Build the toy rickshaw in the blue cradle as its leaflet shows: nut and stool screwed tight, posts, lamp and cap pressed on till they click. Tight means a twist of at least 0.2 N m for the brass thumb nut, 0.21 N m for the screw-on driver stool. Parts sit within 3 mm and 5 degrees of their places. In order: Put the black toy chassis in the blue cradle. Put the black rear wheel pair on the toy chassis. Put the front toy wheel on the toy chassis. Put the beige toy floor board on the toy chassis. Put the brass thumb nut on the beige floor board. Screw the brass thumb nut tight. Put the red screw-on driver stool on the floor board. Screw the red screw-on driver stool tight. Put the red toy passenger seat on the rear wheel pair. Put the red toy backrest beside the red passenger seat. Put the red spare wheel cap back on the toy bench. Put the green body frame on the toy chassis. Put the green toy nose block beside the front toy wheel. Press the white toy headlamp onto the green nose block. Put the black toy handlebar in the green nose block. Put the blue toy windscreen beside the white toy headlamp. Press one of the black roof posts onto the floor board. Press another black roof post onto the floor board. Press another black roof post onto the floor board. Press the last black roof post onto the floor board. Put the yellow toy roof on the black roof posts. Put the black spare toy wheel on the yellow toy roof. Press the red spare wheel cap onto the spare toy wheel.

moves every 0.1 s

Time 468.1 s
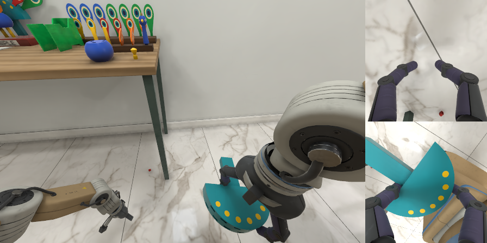C542 R531579269500600500551500414080t500451646i500548646e582484271 L426697289500600499408500539031t500524646i500477647e404581266 E493541

hold
hold
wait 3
L499498500
hold
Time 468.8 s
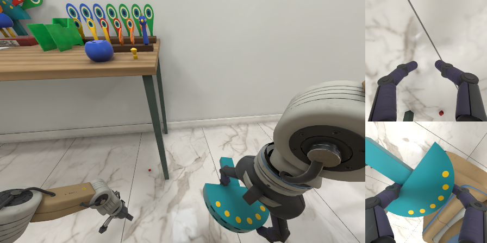C542 R531579269500600500551500414080t500451646i500548646e582484271 L425697289500600500408500539031t500524646i500477647e403581266 E493541

hold
hold
B502500500
B506498501
B512496501
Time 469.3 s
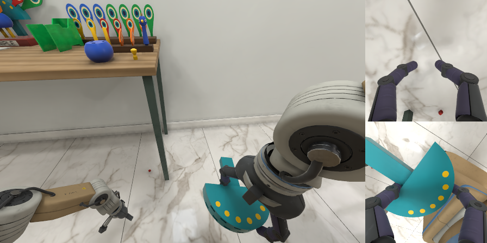C542 R531579269500600500551500414080t500451646i500548646e582484271 L425697289500600500408500539031t500524646i500477647e403581266 E493541

B519493500
B526491500
B532489500
B537487500
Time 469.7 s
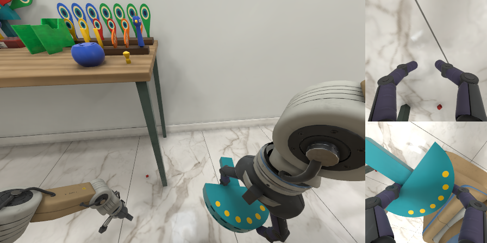C542 R531579269500600500551500414080t500451646i500548646e582484269 L426697289500600500408500539031t500524646i500477647e403581264 E493541

B542485500
B546484501
B547484501
B550483500
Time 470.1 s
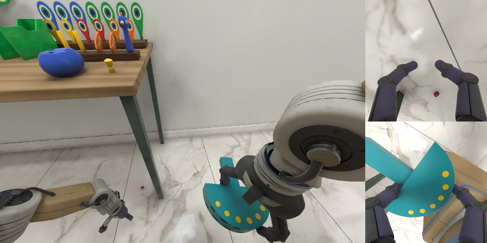C542 R531579269500600500551500414080t500451646i500548646e582484268 L425697289500600500408500539031t500524646i500477647e403581263 E493541

B549483500
B548483501
B547484501
B545485500
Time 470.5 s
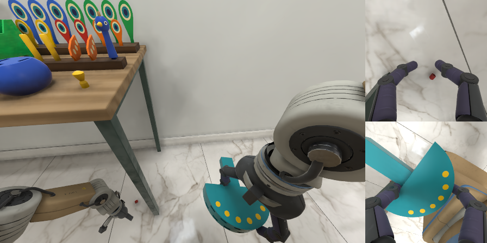C542 R531579269500600500551500414080t500451646i500548646e582484268 L425697289500600500408500539031t500524646i500477647e403581263 E493541

B541486500
B535488500
B530490500
B525492500
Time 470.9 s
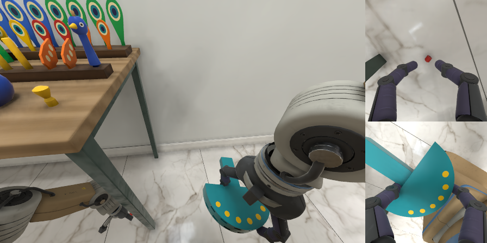C542 R531579269500600500551500414080t500451646i500548646e582484269 L425697289500600500408500539031t500524646i500477647e403581264 E493541

B518494501
B511496500
hold
hold
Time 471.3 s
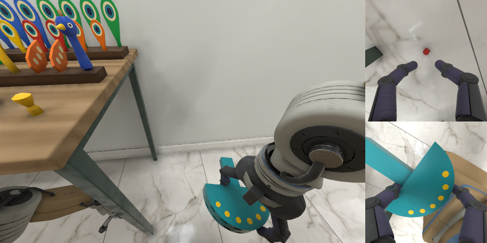C542 R531579269500600500551500414080t500451646i500548646e582484271 L425697289500600500408500539031t500524646i500477647e403581266 E493541

hold
hold
L500501500500504500500
L500504499500508500500
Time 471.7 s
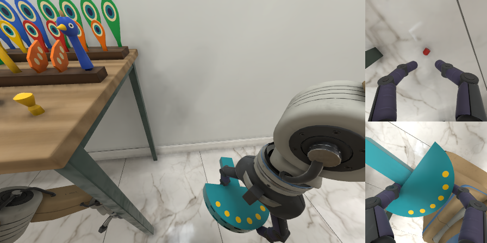C542 R531579269500600500551500414080t500451646i500548646e582484271 L425698289500600500409500542031t500524646i500477647e404581266 E493541

L500508499500515500500
L500511499500521500500t500499500e512510497
L499513500500525500500e514513496
L499513499500525500500i500501500e514514494
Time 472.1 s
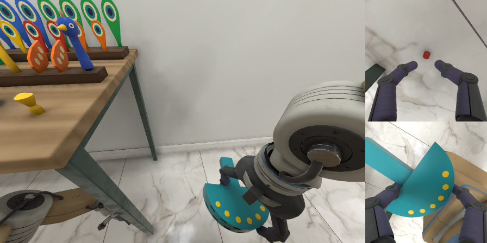C542 R531579269500600500551500414080t500451646i500548646e582484271 L425703289500600499426500567030t500523646i500477647e408585265 E493541

L499513500501525500500e515515493
L500512499501523500500e515514494
L500509499500518500500e514511495
L500505500500512500500
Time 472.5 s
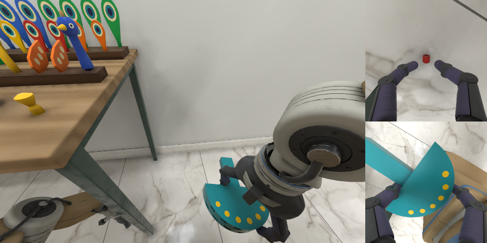C542 R531579269500600500551500414080t500451646i500548646e582484271 L425708288500600499448501586029t500523646i500478647e413589263 E493541

L500502499
L500499500501502501500
hold
hold
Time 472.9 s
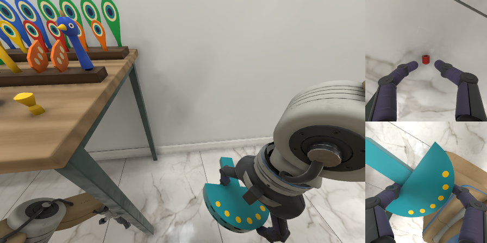C542 R531579269500600500551500414080t500451646i500548646e582484271 L425709289500600500451500587029t500523646i500478647e414590262 E493541

hold
hold
hold
L500497500
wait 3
L501501499
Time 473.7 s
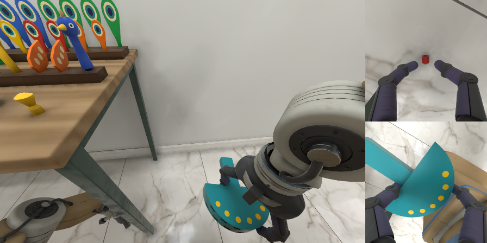C542 R531579269500600500551500414080t500451646i500548646e582484271 L425709289500600500451500587029t500523646i500478647e414590263 E493541

L501505499500501499500
L500510499
L499512498500501500500
L499510498
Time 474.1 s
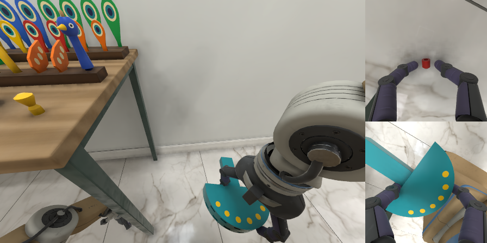C542 R531579269500600500551500414080t500451646i500548646e582484271 L425714288501600499452501588029t500523646i500478647e421595259 E493541

L500506499
L502501500
L502501499i500501500
hold
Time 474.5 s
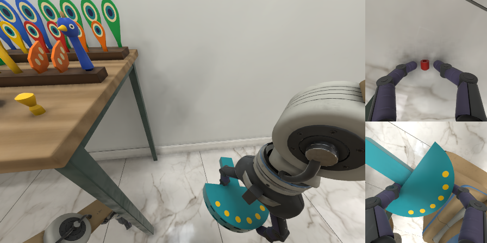C542 R530579269500600500551500414080t500451646i500548646e582484271 L424714289500600499452501588029t500521645i500476646e429598256 E493541

Lt500503501
Lt500502500i500501500
Lt500496499i500508498
Lt500491497i500516496
L503500498t500484494i500525491
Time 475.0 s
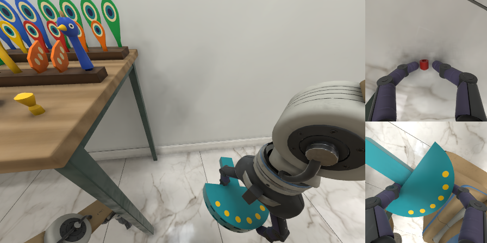C542 R530579269500600500551500414080t500451646i500548646e582484271 L425715289500600500452500588017t500517644i500484644e429599256 E493541

L503500498t500481492i500529487
Lt500510503i500490504
L500497499t500512504i500487505
Lt500514505i500485506
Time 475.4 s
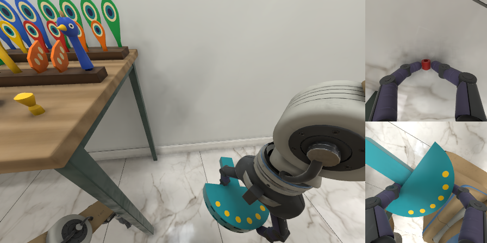C542 R530579269500600500551500414080t500451646i500548646e582484271 L425715290500600500452500588019t500518644i500483645e429599255 E493541

Lt500513504i500486504
Lt500512504i500487504
Lt500512503i500487503
Lt500512503i500487503
Li500486503
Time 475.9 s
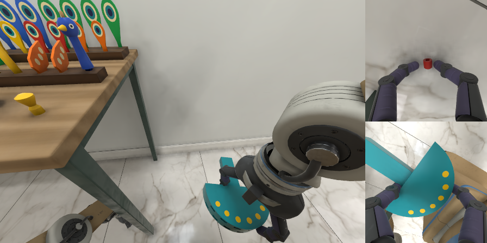C542 R530579269500600500551500414080t500451646i500548646e582484271 L425714290500600500452500588026t500522646i500479646e429599256 E493541

L500499495t500512503e496499502
Le491496505
L500498496i500487503
hold
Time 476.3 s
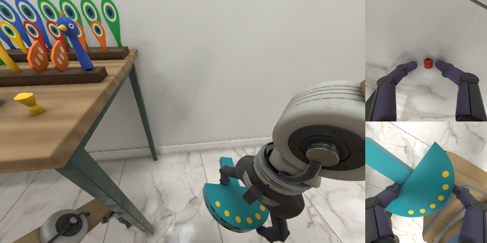C542 R530579269500600500551500414080t500451646i500548646e582484271 L425714290500600500452500588035t500527647i500475647e426597258 E493541

Li500489503
Lt500506501i500491502
Lt500505501
Lt500503500i500492502
Lt500502500i500493502
L500498495t500501500e499501498
L500496496t500499500i500494502e494500500
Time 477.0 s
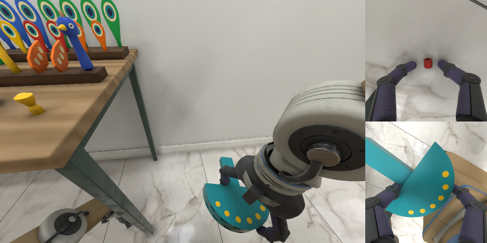C542 R531579269500600500551500414080t500451646i500548646e582484271 L425714290500600500452500588038t500529647i500475647e426597258 E493541

L499495496t500496499e493499501
L500495498t500495499i500497501e497499500
Lt500495499i500499500
L500497498i500505498
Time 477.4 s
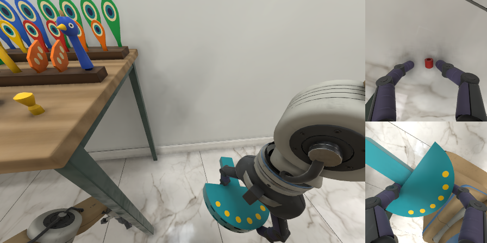C542 R531579269500600500551500414080t500451646i500548646e582484271 L425713289500600500452500588038t500525646i500470649e424596258 E493541

Li500507498
Li500506498
hold
hold
hold
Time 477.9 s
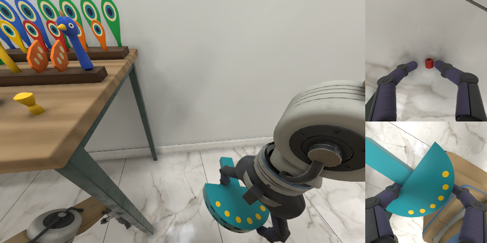C542 R531579269500600500551500414080t500451646i500548646e582484271 L425713289500600500452500588030t500523646i500477647e424596258 E493541

L498499499
L498499502
L499498503
L499498502
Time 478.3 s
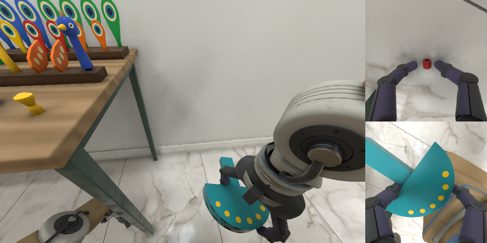C542 R531579269500600500551500414080t500451646i500548646e582484271 L424713290500600500452500588030t500523646i500477647e428598257 E493541

hold
hold
hold
hold
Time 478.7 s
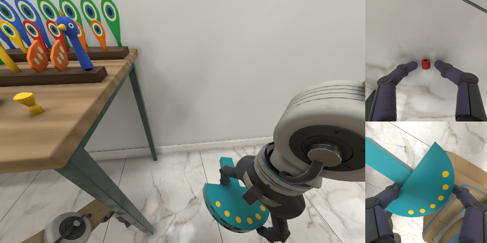C542 R531579269500600500551500414080t500451646i500548646e582484271 L424714291500600500452500588030t500523646i500477647e429598256 E493541

L500498498
Lt500495500i500505500
Le497499501
Lt500495500i500505500
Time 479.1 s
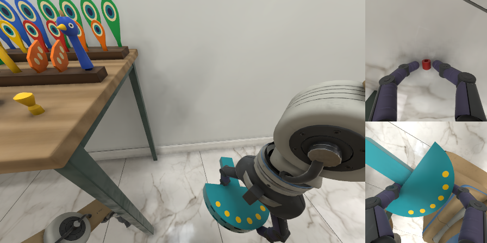C542 R531579269500600500551500414080t500451646i500548646e582484271 L424714290500600500452500588022t500519646i500481647e429598256 E493541

Lt500495500i500505500
Lt500495500i500505500
Lt500495500i500505500
Lt500495500i500505500
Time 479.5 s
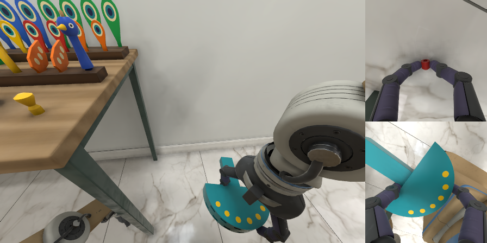C542 R531579269500600500551500414080t500451646i500548646e582484271 L424714290500600500452500588013t500514646i500485647e428598256 E493541

Lt500498499i500502499
Lt500496498i500508497
L500498499t500493497i500513495
Lt500492496i500514494
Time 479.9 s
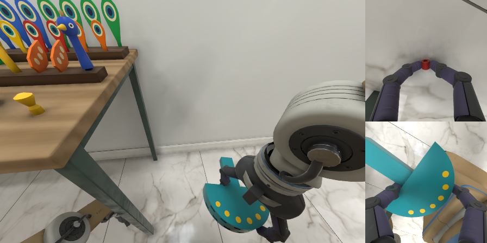C542 R531579269500600500551500414080t500451646i500548646e582484271 L424714291500600500452500588010t500513646i500486646e428598256 E493541

Lt500491497e497498502
Li500513495
Lt500491497
hold
L500497498
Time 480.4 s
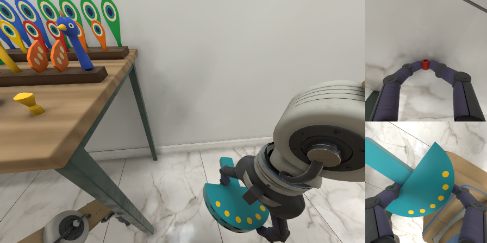C542 R531579269500600500551500414080t500451646i500548646e582484271 L424714291500600500452500588010t500513646i500486646e427597257 E493541

hold
hold
hold
hold
L500496499
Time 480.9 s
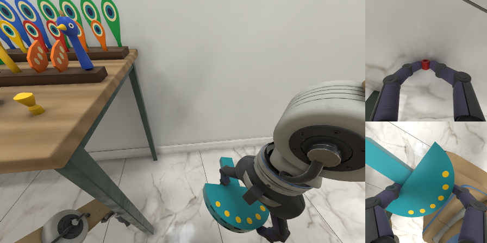C542 R531579269500600500551500414080t500451646i500548646e582484271 L424714290500600500452500588010t500513646i500486646e427597257 E493541

L500494498e494496504
L499492497e487493506
L499489498e480491508
L501486498
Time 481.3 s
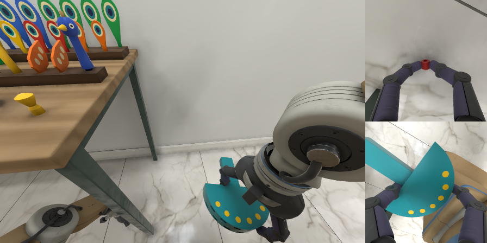C542 R531579269500600500551500414080t500451646i500548646e582484271 L424712290500600500452500588010t500513646i500486646e421594260 E493541

L501482497
L501478494
L501475492
L501474490
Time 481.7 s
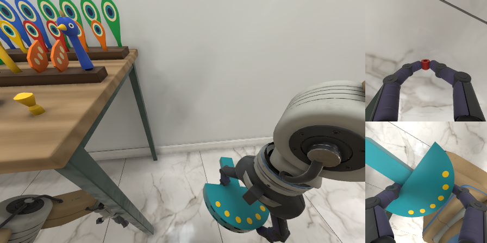C542 R531579269500600500551500414080t500451646i500548646e582484271 L424703288500600501452499588010t500513646i500486646e408587263 E493541

L501475491
L501481493
L501487495
L501492497
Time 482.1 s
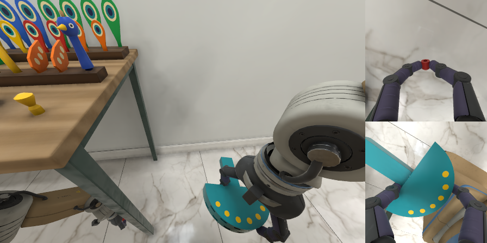C542 R531579269500600500551500414080t500451646i500548646e582484271 L424696285500600500452500588010t500513646i500486646e400581264 E493541

hold
L500498499
hold
hold
B496505500
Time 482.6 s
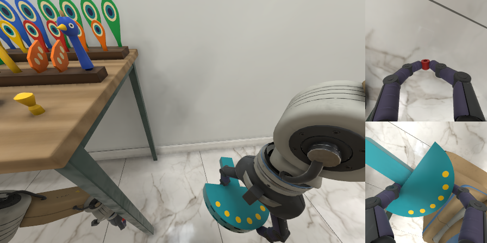C542 R531579269500600500551500414080t500451646i500548646e582484271 L425696285500600500452500588010t500513646i500486646e399581264 E493541

B489513500
B480522500
B472531501
B466539501
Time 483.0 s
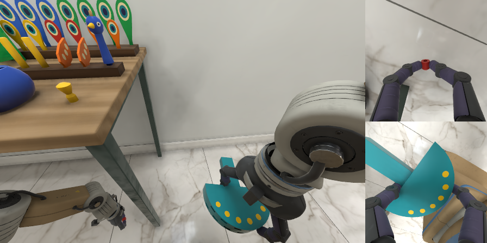C542 R530579269500600500551500414080t500451646i500548646e584484273 L424696285500600500452500588010t500513646i500486646e401581266 E493541

B461545501
B457549501
B455551501
B455552501
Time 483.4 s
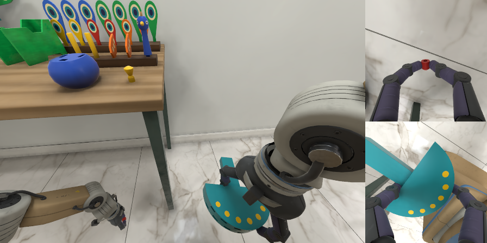C542 R531579269500600500551500414080t500451646i500548646e585484274 L425696285500600500452500588010t500513646i500486646e401581267 E493541

L500499500 B456550501
B459547501
B465540501
B471533501
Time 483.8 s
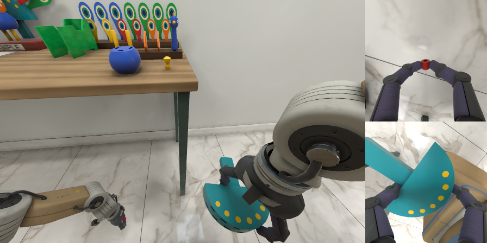C542 R531579269500600500551500414080t500451646i500548646e584484273 L425696285500600500452500588010t500513646i500486646e401581266 E493541

B478525501
B487515501
hold
hold
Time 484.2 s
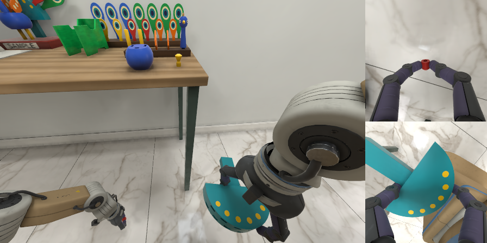C542 R531579269500600500551500414080t500451646i500548646e582484271 L425696285500600500452500588010t500513646i500486646e400581264 E493541

hold
hold
hold
hold
L502491497
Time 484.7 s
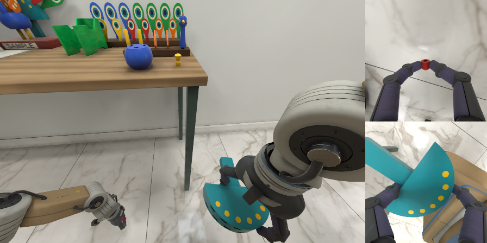C542 R531579269500600500551500414080t500451646i500548646e582484271 L425696285500600500452500588010t500513646i500486646e399581264 E493541

L505482494500501500500
L509468490
L513458487500502500500
L515451486
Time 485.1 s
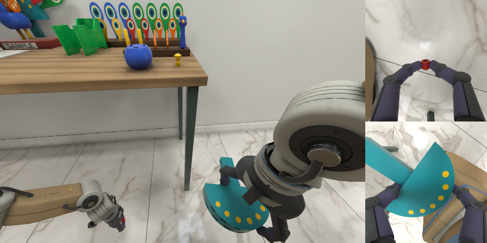C542 R531579269500600500551500414080t500451646i500548646e582484271 L428685282500600500454500589010t500513646i500486646e393575264 E493541

L516448485499502500500
L517445485499503500500e494473510
L518446488499504500500e500472513
L519445490499505500500e505471516
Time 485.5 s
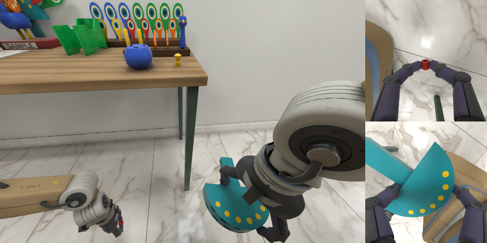C542 R531579269500600500551500414080t500451646i500548646e582484271 L434663276500600501457499590010t500513646i500486646e389564268 E493541

L519446492499506500500e510470517
L520445493499506500500e516459521
L520444493499506501500e521449522
L519445492498506501500e524446518
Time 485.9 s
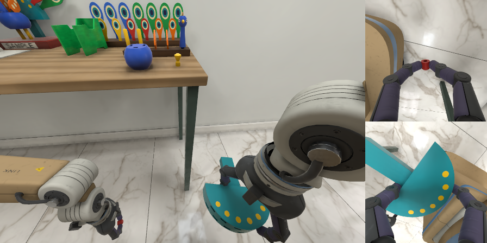C542 R531579269500600500551500414080t500451646i500548646e582484271 L442642273501600501465499594010t500513646i500486646e395548275 E493541

L519444492498506501500e523443512
L517445491498506501500e519446505
L515443489499506500500e513448498
L512444488499507500500
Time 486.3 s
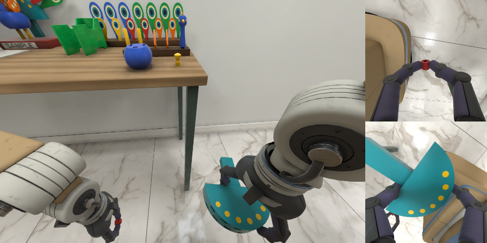C542 R531578269500600500551500414080t500451646i500548646e582484271 L448619270500600501473499596010t500513646i500486646e402525277 E493541

L511442487499507500500
L510444487498507500500
L509443487499507500500
L508445487499506500500e498460474
